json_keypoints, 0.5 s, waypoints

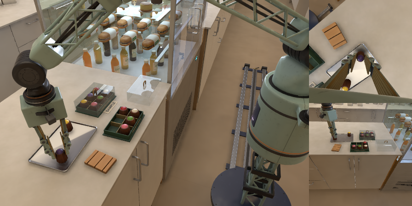R 820 570 66, 0 0 -100, 68 73 0, 36. Base. Camera 282 1014 748, 27 -74 -61, -94 -35 1
{"arm": {"points": [820.3, 570.4, 185.5, 801.3, 550.0, 65.5, 839.1, 590.9, 65.5]}, "base": [0.0, 0.0, 0.000]}

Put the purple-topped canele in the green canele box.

{"arm": {"points": [799.5, 516.3, 235.5, 780.6, 496.0, 115.5, 818.2, 536.7, 115.5]}, "base": [0.0, -0.1, 0.000]}
